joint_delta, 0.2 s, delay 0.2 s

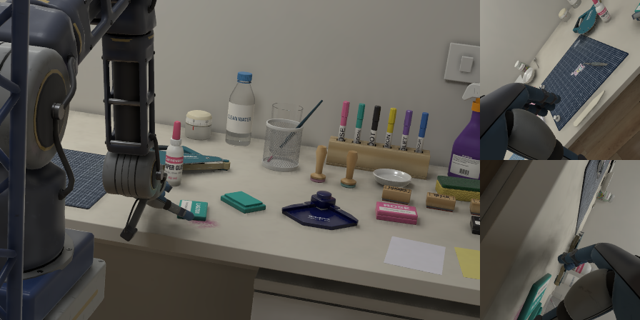R joints -1 65 -4 110 -2 -58 -64, 794 -173 26, 62 -56 -55, 67 74 0, 81, tips 12 -10 103, 20 88 105, 5 89 105, -9 34 56. L joints 47 13 42 141 -154 8 145, 590 162 233, 0 0 -100, -100 0 0, 81, tips 13 10 103, 18 -89 104, 3 -89 105, -11 -90 102. Torso joints 545. Camera -486 -483 531, 94 15 -30, 19 -98 10

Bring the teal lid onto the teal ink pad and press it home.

R494471528510620505532488t500511501i500495501m500490500r500500500
